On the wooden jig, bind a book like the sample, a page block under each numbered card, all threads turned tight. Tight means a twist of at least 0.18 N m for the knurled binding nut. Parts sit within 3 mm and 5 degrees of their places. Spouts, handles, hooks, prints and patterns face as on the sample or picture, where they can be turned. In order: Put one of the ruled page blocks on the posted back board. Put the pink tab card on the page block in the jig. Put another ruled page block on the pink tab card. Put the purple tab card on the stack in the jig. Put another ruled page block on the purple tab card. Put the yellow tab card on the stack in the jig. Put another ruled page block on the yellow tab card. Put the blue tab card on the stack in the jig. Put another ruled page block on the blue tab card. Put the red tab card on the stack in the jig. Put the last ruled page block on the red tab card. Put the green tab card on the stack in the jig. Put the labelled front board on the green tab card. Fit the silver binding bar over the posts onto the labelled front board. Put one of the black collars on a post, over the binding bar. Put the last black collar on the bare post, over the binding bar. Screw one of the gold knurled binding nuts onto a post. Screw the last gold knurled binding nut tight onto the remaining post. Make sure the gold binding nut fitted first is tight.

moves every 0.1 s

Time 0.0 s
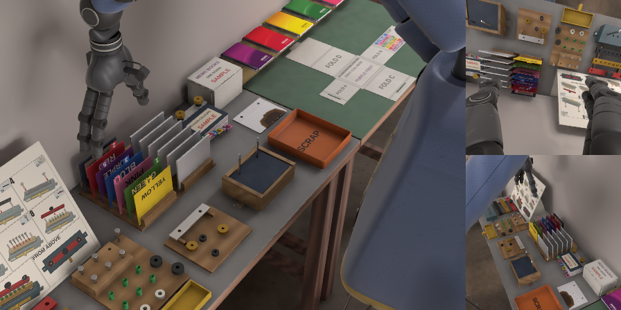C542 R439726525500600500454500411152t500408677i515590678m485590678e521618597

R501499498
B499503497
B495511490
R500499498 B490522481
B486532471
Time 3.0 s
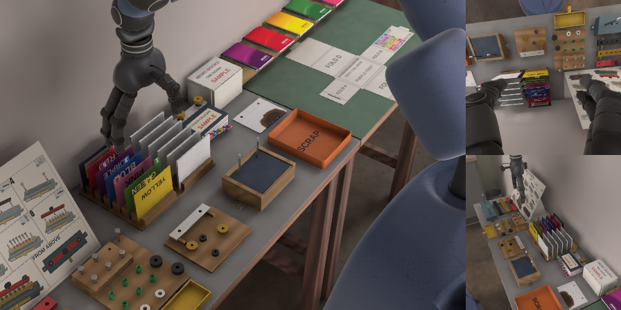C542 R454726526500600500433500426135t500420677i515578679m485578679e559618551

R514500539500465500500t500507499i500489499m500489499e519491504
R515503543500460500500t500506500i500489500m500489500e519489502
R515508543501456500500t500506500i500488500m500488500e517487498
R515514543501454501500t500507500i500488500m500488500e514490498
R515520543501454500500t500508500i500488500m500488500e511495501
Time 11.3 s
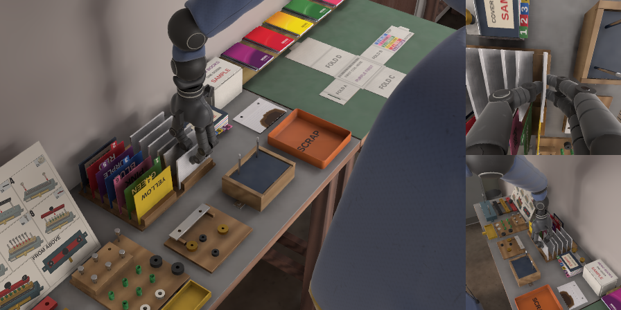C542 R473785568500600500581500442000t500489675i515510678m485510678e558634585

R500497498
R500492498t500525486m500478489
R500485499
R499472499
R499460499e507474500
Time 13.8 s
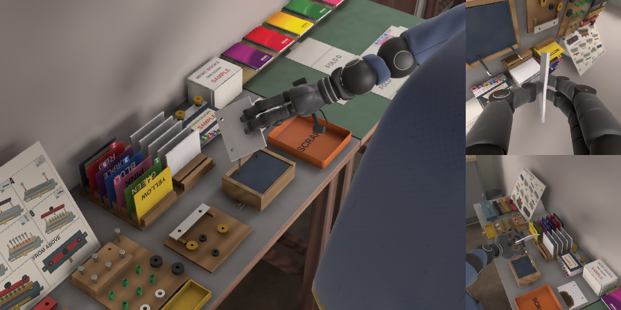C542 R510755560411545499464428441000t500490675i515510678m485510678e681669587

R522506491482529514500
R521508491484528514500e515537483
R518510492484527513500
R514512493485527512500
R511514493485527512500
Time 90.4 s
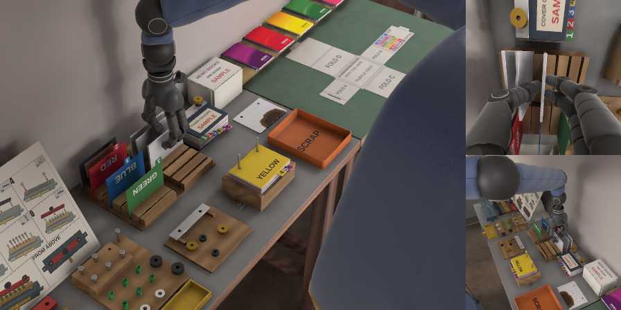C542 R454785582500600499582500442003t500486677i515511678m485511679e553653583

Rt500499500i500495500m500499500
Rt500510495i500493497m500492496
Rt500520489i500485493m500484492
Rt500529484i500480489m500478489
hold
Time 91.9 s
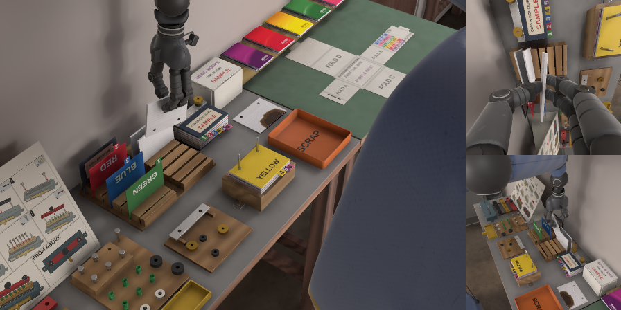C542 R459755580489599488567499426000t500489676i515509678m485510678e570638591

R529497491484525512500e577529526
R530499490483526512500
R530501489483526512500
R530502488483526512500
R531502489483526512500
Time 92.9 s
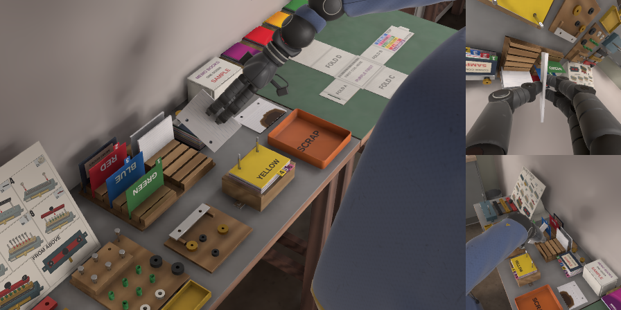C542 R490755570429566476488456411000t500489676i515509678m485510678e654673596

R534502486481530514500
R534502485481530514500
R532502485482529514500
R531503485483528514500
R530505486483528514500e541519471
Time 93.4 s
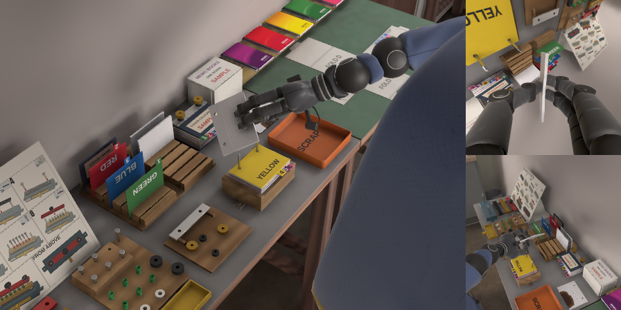C542 R506755564410544501464426444000t500489676i515509678m485510678e686686581

R529507486483528514500
R528508486484528513500
R524511488484528513500
R519513489484528513500
R514516491484528513500
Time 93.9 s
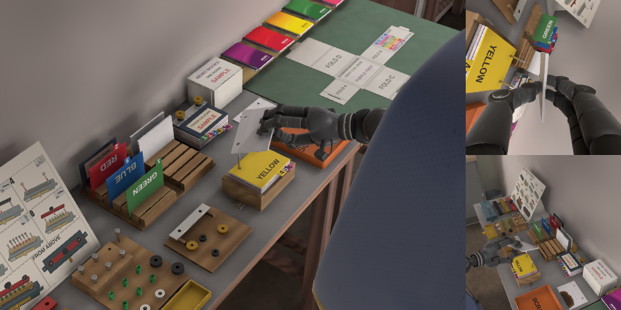C542 R518759559410529533465407488000t500489676i515509678m485510678e695702569

R509518493485527512500e483559476
R505520494486524511500
R502520495490518508500
R501517496494512505500
R500511497497507502500
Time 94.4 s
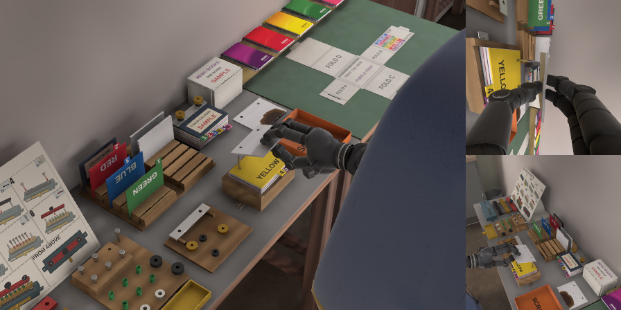C542 R521768559420525555479403515000t500489676i515509678m485510678e687726558

R500506498
R500503499
hold
hold
hold
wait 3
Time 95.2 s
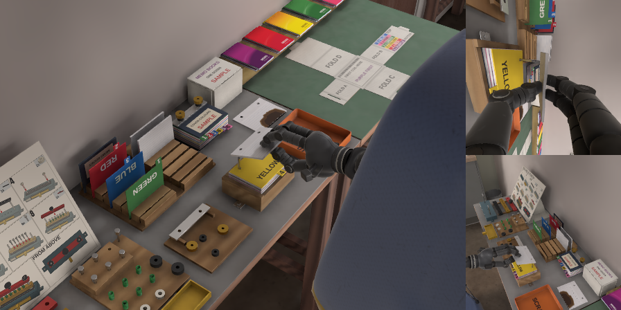C542 R521770559421526556480403516000t500489676i515509678m485510678e686728556

R499501498501500500500
R498503498501500501500
R498504498501501501500
R498504499501501501500
R499506499
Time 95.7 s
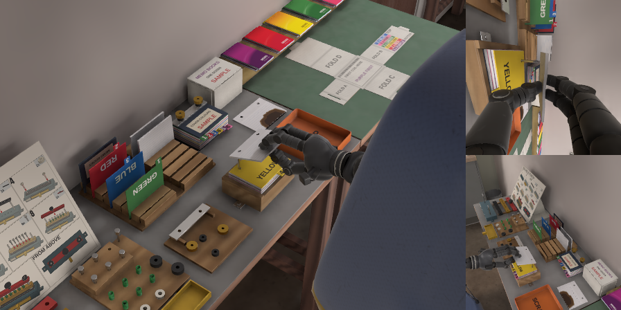C542 R520772559421524557481403515000t500489676i515509678m485510678e685731555

R500508498
R500508498
R500507498
hold
hold
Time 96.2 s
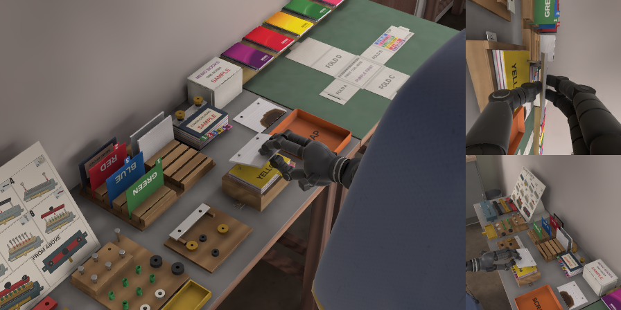C542 R520776558421524557481403515000t500489676i515509678m485510678e684732554

Rt500526486i500478489
R499499499
hold
R499500499
R500502499499500499500
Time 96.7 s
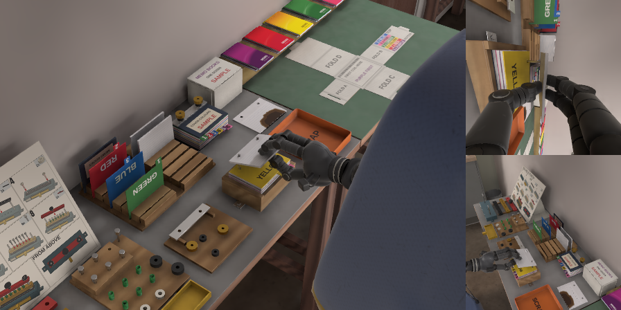C542 R520776559421524557481403515000t500489676i515509678m485510678e684732554

R499506499498500497500e499494507
R499508499497500496500t500520490i500483492m500483492
R499508499497500496500t500507497i500494498m500494498
R499505499t500499500i500501500m500501500
Rt500498500i500502500m500502500
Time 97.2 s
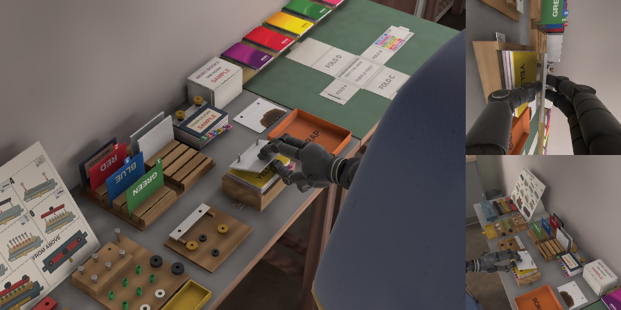C542 R520780559423530556476405519001t500487676i515510678m485510678e683731556

Rt500497500i500503500m500503500
R499499499t500497500i500503500m500503500
hold
hold
hold
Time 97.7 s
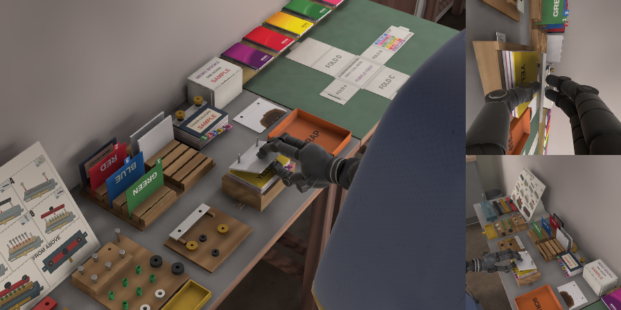C542 R519780559423530556476405519008t500483676i515514678m485514678e683731556

hold
R499499498
hold
hold
hold
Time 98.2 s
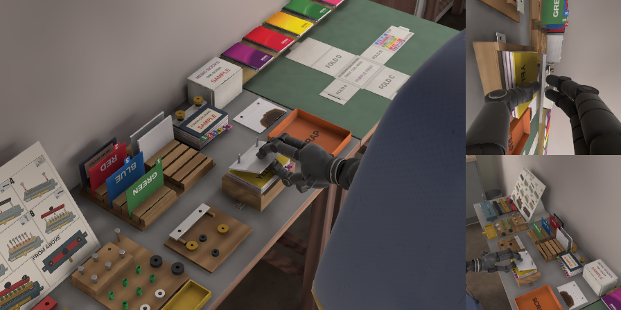C542 R519780559423530556476405519008t500483676i515514678m485514678e683731556

R502499497
R505499494t500500499
R510500491
R515501488
R519502485
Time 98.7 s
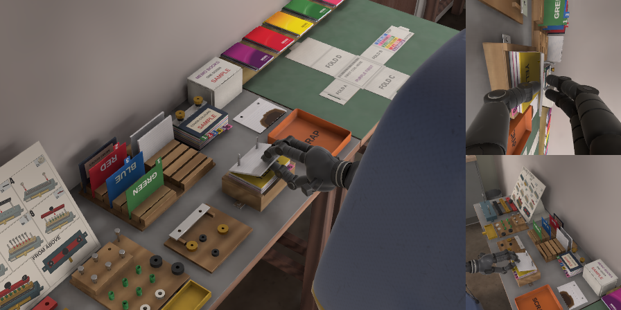C542 R523781556423530556476405519009t500483675i515514678m485514678e686731554

R519500484
R516497487502498499500
R511493491504494497500t500501501i500502500m500502500
R506484496507488495500t500500501e519463518
R502476499510482492500t500499501i500502500e522447526
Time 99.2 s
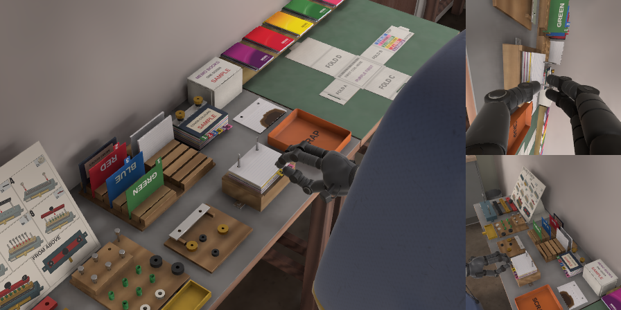C542 R530778551419531551471405511009t500483676i515515678m485515678e694724555

R495473501513477490500e521438529
R489473501515473489500e518436528
R482477501516472489500e512445524
R474482501515472488500e501458522
R467487501515472488500e487469524
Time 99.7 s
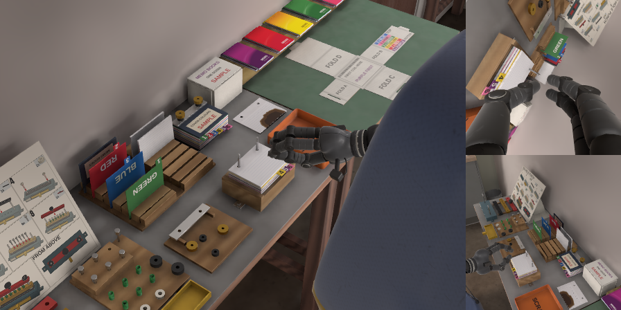C542 R523767551410537522458414471011t500482676i515516678m485516678e699700567

R463490503515472488500
R460494503515473488500
R456496503515473488500
R453497502515472487500
R452497502515472487500e436494531
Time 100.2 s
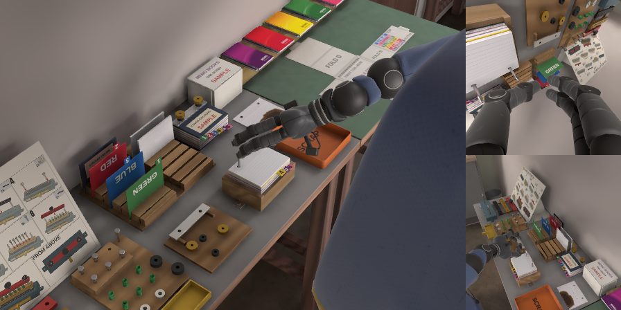C542 R502765551415552492467436431011t500482676i515516678m485516678e678693582

R451496502516472487500e429500527
R451496501516472487500e421496526
R451495501516473487500
R451496501517473487500
R453497500516474487500
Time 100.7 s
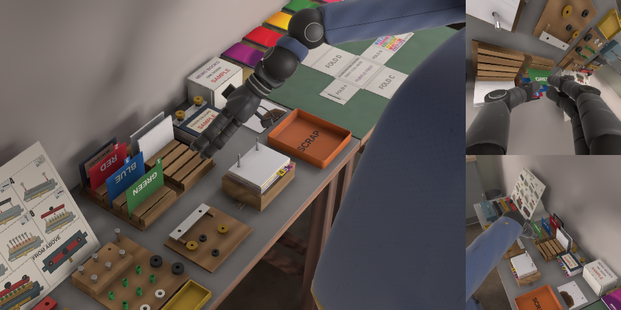C542 R478765552437573474498464407011t500482676i515516678m485516678e637689594

R455496499516475488500
R456496499515476488500
R457497499515476489500e408461499
R458497498514477489500e409460492
R460497498514478490500e412456486
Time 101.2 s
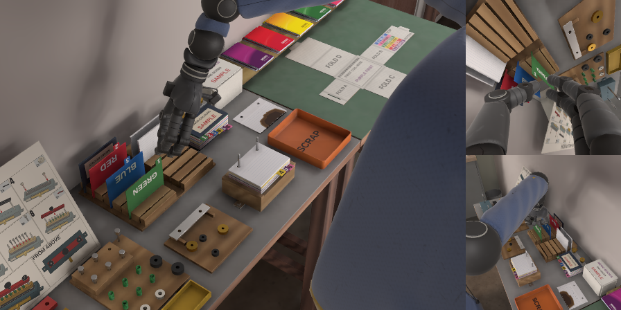C542 R456765552465590473535486407011t500482676i515516678m485516678e591671595

R461497498514478490500e414458479
R462498499515478490500
R464499498515478490500
R466500497514478490500
R473505497513479491500e432476460
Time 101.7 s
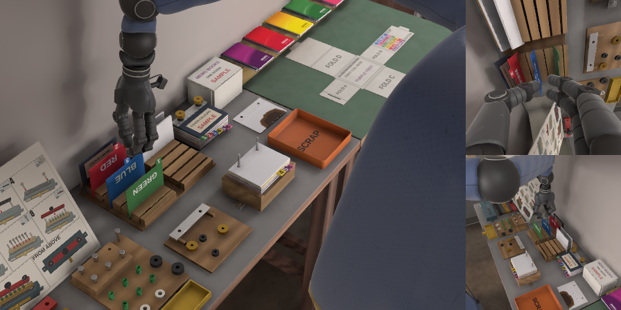C542 R438765552490599487568497427011t500482676i515516678m485516678e550652580

R480510497512481492500
R490513498509487495500
R497513498506493497500e476492482
R501510500e487493490
R500505499
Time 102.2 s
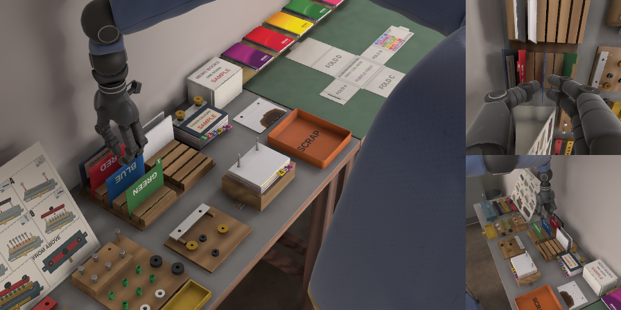C542 R432771551500600499581500442011t500482676i515516678m485516678e532645568

hold
hold
hold
hold
hold
R500502498
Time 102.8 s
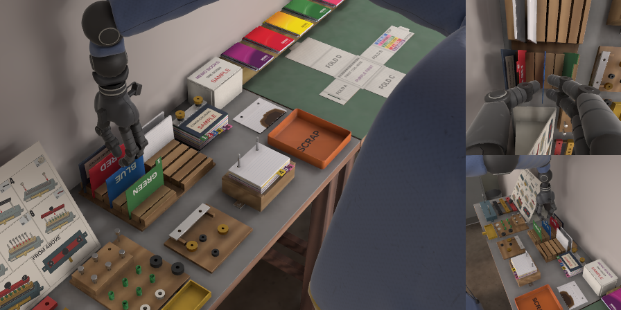C542 R432772551500600500581500442011t500482676i515516678m485516678e532646568

R500507498
R500514498
R499519499
R499522498
R500522498t500504500i500496500m500496500
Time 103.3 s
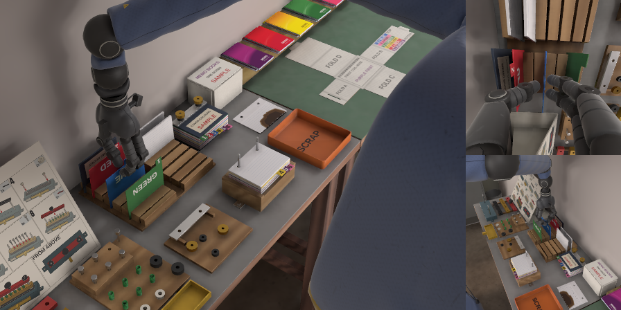C542 R432781551500600499581500442011t500482676i515516678m485516678e531651567

R501516498i500495500m500495500
R501509499t500505500i500495500m500495500
Rt500505500i500495500m500494500
R501501498t500504500i500495500m500495500
Rt500500499i500499500m500499500
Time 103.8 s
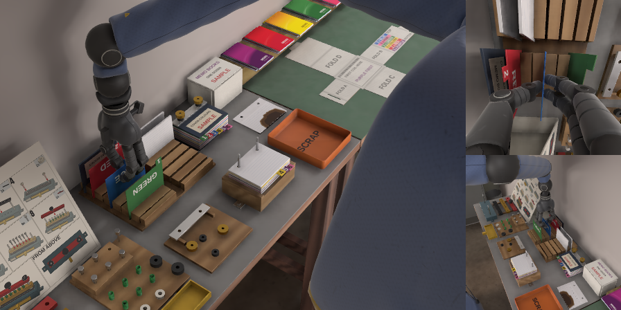C542 R433785551500600499581500442000t500488677i515510679m485510679e531655567

R500499499500499500500t500510495i500492496m500492496
Rt500521489i500485492m500484492
Rt500528484i500479489m500479488
R500498498t500526485i500480490m500479489
R500492498
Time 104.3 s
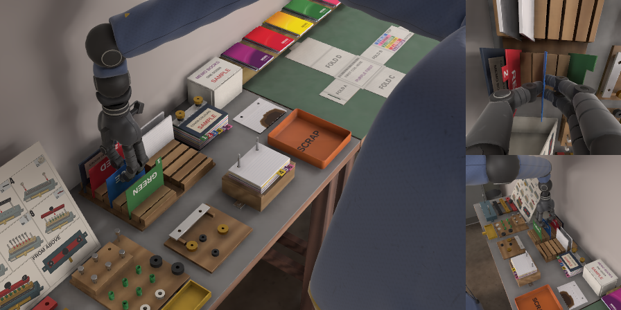C542 R433785551500600499582500442000t500490675i515508677m485508677e531655567

R500485499
R500472499
R500461498
R499451499500501500500
R501448499499503501500
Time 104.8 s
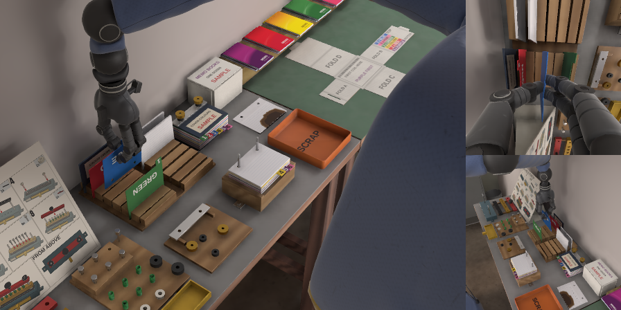C542 R432767551499600499581500442000t500490675i515508677m485508677e533645569

R506455500496508503500
R513466501492513505500e534491525
R522481502488517507500e549500533
R528492503486520509500e561513537
R532499502485522510500
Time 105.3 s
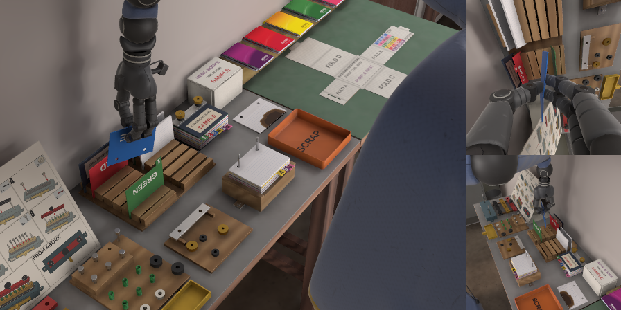C542 R442755552485598485562497422000t500490675i515508677m485508677e554641583

R533498503486522510500
R534501501486522510500
R534501501485522510500
R535502501485523510500
R536502502485523511500
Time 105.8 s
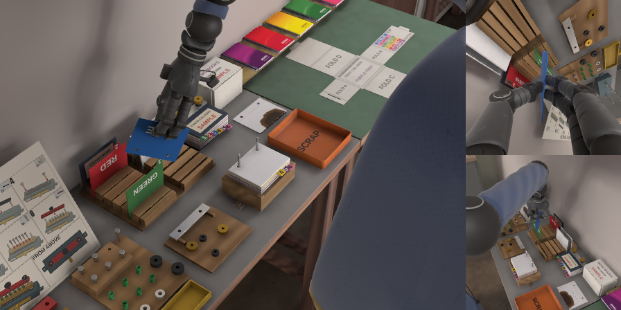C542 R459755554460587473528484405000t500490675i515508677m485508677e594658598

R537502501484523511500
R539502501484524512500e588539499
R539502501483526512500e591537493
R540501501483527513500e590536486
R541502500483527513500
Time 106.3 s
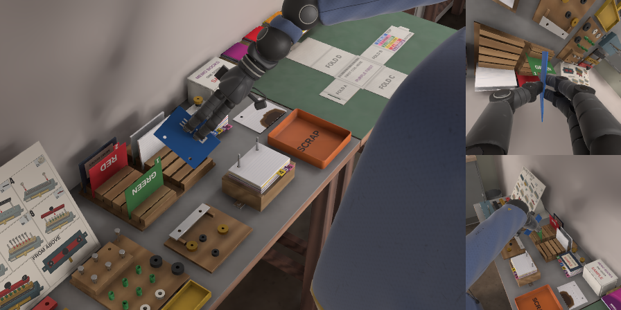C542 R478755555431568476491459409000t500490675i515508677m485508677e638676598

R543502500482528514500
R543503500482528514500
R543503500482528514500
R541502499483528514500e566519467
R540504499483528513500
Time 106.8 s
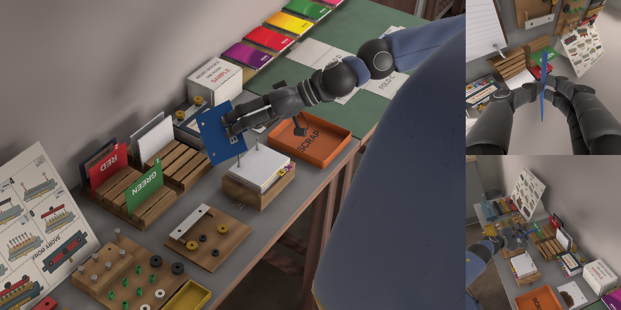C542 R499755557411546497465429439000t500490675i515508677m485508677e677690584

R539505499483528513500
R537508499483527513500
R535510499484528513500
R528512499484528513500
R523514497484528513500e504543474
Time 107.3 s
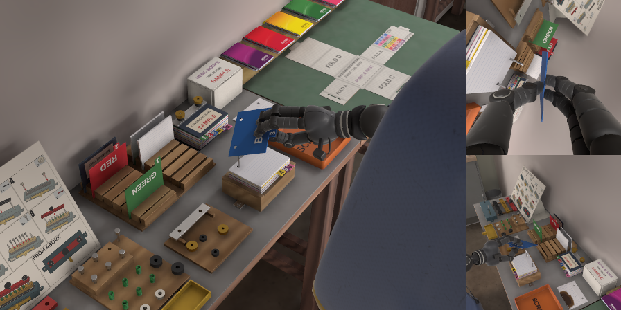C542 R516759558409530529464408483000t500490675i515508677m485508677e695701569

R516517497485528513500e493551476
R509519497486527512500t500525486i500479489m500479489
R503521496488522509500
R501519497492516506500
R500514497496510504500
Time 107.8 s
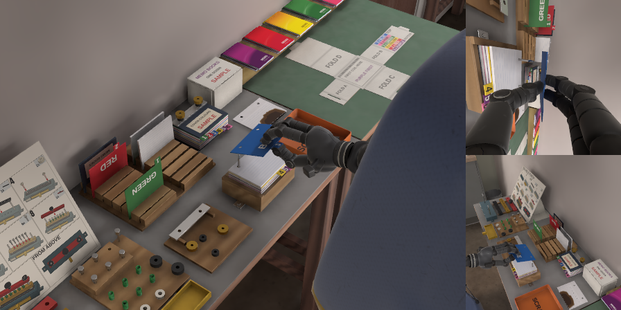C542 R521768559420526554478403514000t500490675i515508677m485508677e688725558

R500509497
R499505498
hold
hold
R500500498
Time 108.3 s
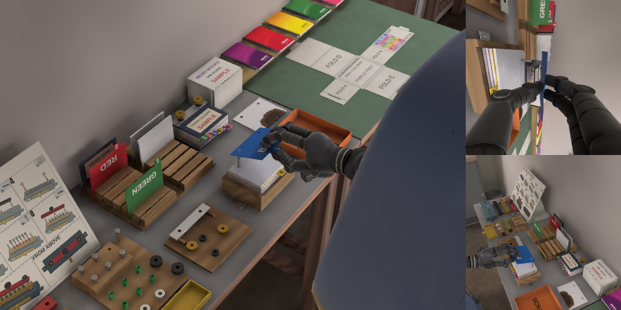C542 R521770558421525556480403515000t500490675i515508677m485508677e686730555

hold
R500499498
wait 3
R499500499
R498502500
R498504500
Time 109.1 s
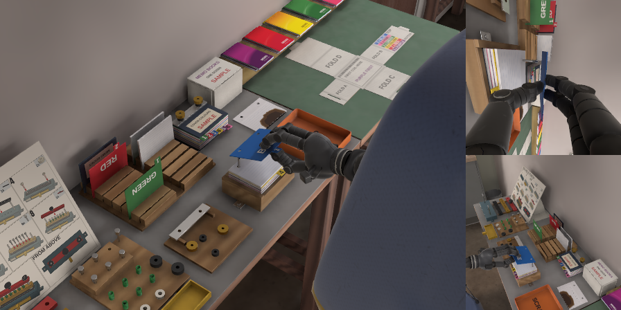C542 R520771559421525556479403515000t500490675i515508677m485508677e686730555

R499504500
R500506499
R500507499
R500508499
R500507499
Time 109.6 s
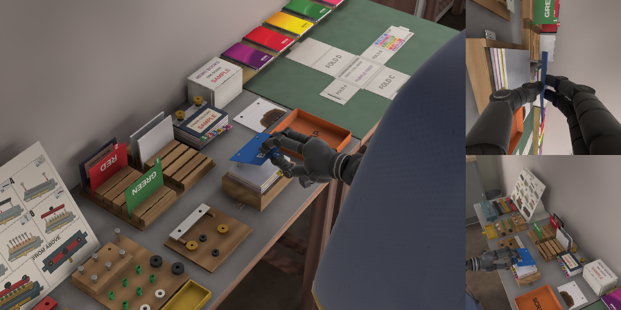C542 R520775559421525556479403515000t500490675i515508677m485508677e686731554

hold
hold
hold
R499500498500500499500
R499503499499500498500
R499506499499500497500
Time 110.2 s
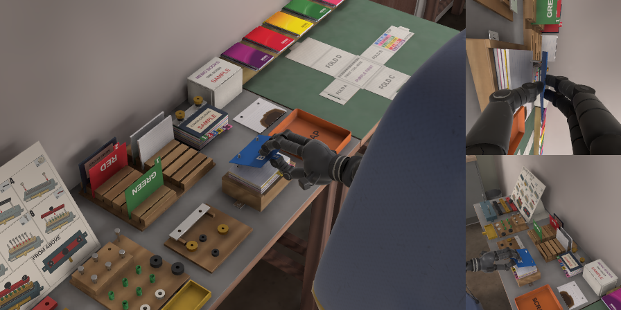C542 R520776559422527556478404516000t500490675i515508677m485508677e685732554

R499508499498500497500t500519490i500484492m500484492e498496505
R499507499498500497500t500507497i500494498m500494498
R499504499t500499500i500501500m500501500
Rt500498500i500502500m500502500
R500500498t500497500i500503500m500503500
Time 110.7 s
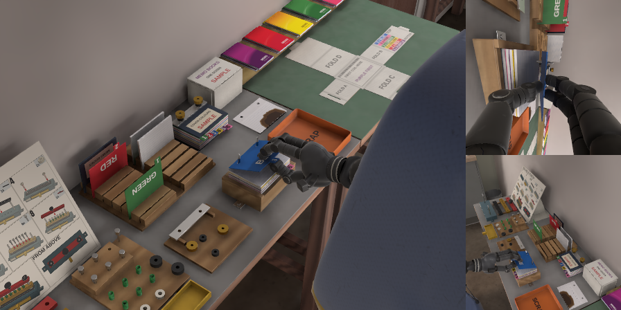C542 R520780559423531555475405518000t500488676i515510678m485510678e684731555

Rt500497500i500504500m500504500
Rt500497500
Ri500503500m500504500
Rt500498500i500503500
Rt500498501
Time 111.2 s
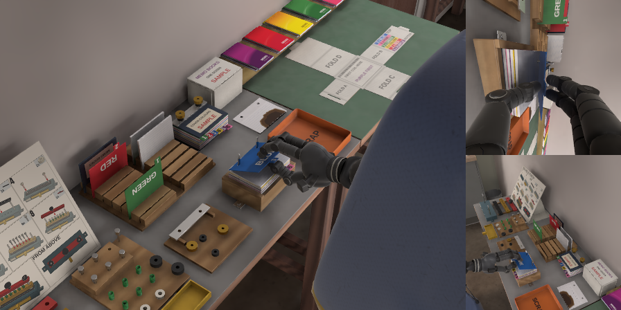C542 R520780559423531555475405518008t500484676i515515678m485515678e684731555

Rt500498501m500501500
R502499497m500501500
R505500495
R510501491
R515501488
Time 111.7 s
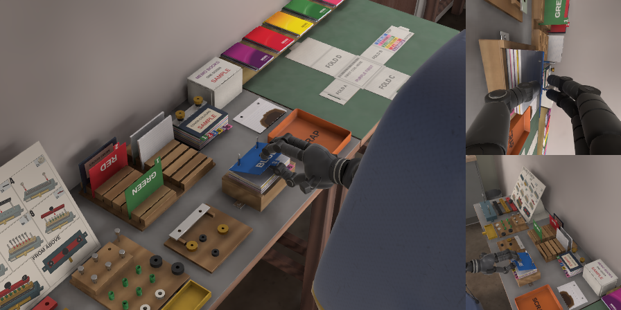C542 R522780558423531555475405518011t500483677i515516678m485516678e686731554

R519500484
R521500483
R520500484e514494494
R518498485
R513493489503496498500
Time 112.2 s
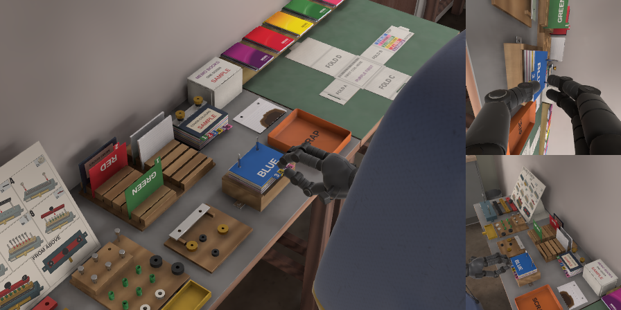C542 R532781550423531555475405518011t500483677i515516678m485516678e693730550

R508488493506491496500
R503479499509484493500
R499473502512478491500
R493473505514474489500
R486477507515473489500
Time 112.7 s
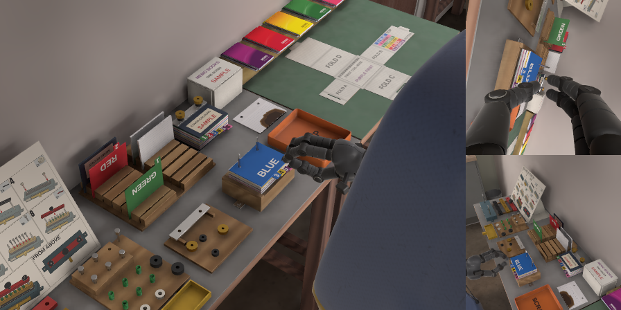C542 R533771549413533537461408491011t500483677i515516678m485516678e702708560

R481480510515473489500
R476486512515473488500
R471490515514473488500
R467493516514474489500
R464495518514474488500
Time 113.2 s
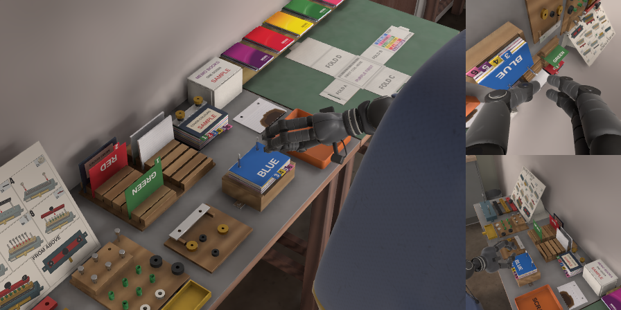C542 R520765555410544507459424449011t500483677i515516678m485516678e698691572

R461496519515473488500
R458496520515472487500
R457497519516472487500
R456495519516472487500e429483536
R456495519516472487500e421477535
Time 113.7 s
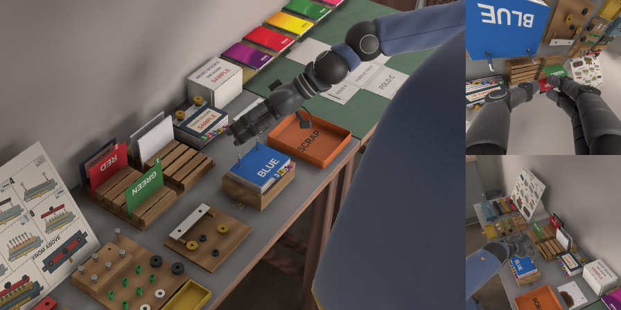C542 R499765564424563481480450415011t500483677i515516678m485516678e670687588

R456495519517472486500e415475531
R456496518517472486500e411475525
R457497517516473487500e409470520
R458497516516474488500
R459496515516475488500
